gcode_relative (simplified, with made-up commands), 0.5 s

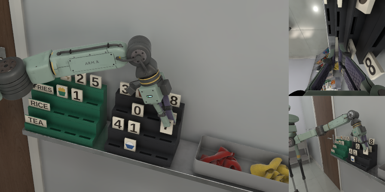R 987 -35 930, 34 -21 -92, 59 81 4, 6. Camera 553 -966 1782, 29 75 -60, 95 -32 6

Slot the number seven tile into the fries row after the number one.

G91 G1 X-63.2 Y46.4 Z26.4 A0.4 B0.0 C0.0 S0.0
